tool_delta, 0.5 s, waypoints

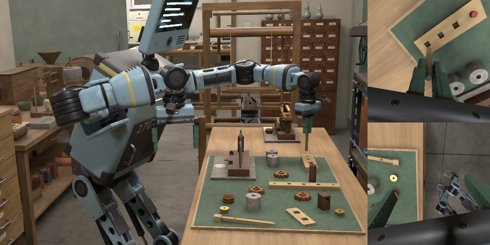R -35 407 1370, 0 100 0, -99 1 -14, 110. L 508 521 1930, 1 100 0, -82 1 -57, 11. Base. Camera 671, -1 24 97, 100 3 0

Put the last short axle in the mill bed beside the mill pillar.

R500500500 L423630482500500497489 B500500500
